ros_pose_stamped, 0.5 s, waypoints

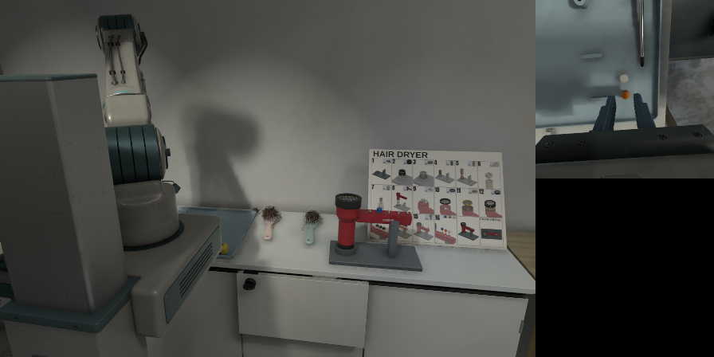R 404 179 50, 0 0 -100, -100 -2 0, 26. Base. Camera -569 -400 557, 93 20 -31, 21 -98 -2
pose: {position: {x: 0.4043, y: 0.1793, z: 0.0499}, orientation: {x: -0.713, y: 0.701, z: 0.000, w: 0.000}}
gripper: {position: 0.0259}
base: {forward: 0.0000, left: 0.0000, turn_left: 0.000}

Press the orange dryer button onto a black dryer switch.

pose: {position: {x: 0.4041, y: 0.1839, z: 0.0484}, orientation: {x: -0.713, y: 0.701, z: 0.000, w: 0.002}}
base: {forward: 0.0000, left: -0.0001, turn_left: 0.000}
